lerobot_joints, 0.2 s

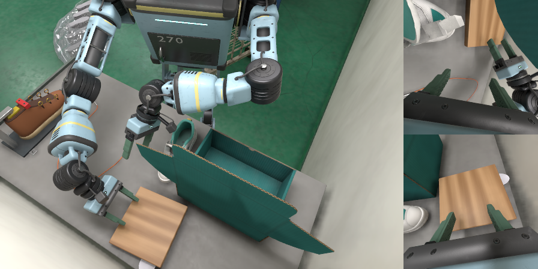R joints 86 13 -47 42 -96 69 -62, 698 -101 900, 20 65 -73, 96 -30 0, 69. L joints 116 6 -102 97 59 -63 163, 521 -101 975, 51 -29 -81, 71 -39 58, 86. Torso joints 448. Base. Camera 878 130 1747, -50 -3 -87, -11 99 3
{"right_j1.pos": 85.9, "right_j2.pos": 13.4, "right_j3.pos": -46.9, "right_j4.pos": 41.6, "right_j5.pos": -96.5, "right_j6.pos": 69.2, "right_j7.pos": -61.5, "right_grip.pos": 63, "left_j1.pos": 116.4, "left_j2.pos": 6.4, "left_j3.pos": -101.9, "left_j4.pos": 96.9, "left_j5.pos": 58.6, "left_j6.pos": -63.3, "left_j7.pos": 162.8, "left_grip.pos": 78, "t1.pos": 447.8, "forward.pos": 0.0, "left.pos": 0.0, "turn_left.pos": 0.0}

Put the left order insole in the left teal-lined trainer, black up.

{"right_j1.pos": 84.8, "right_j2.pos": 12.2, "right_j3.pos": -46.8, "right_j4.pos": 37.7, "right_j5.pos": -95.8, "right_j6.pos": 67.7, "right_j7.pos": -65.9, "right_grip.pos": 63, "left_j1.pos": 116.4, "left_j2.pos": 6.4, "left_j3.pos": -101.9, "left_j4.pos": 96.9, "left_j5.pos": 58.7, "left_j6.pos": -63.3, "left_j7.pos": 162.7, "left_grip.pos": 78, "t1.pos": 447.8, "forward.pos": -0.1, "left.pos": 0.0, "turn_left.pos": 0.0}
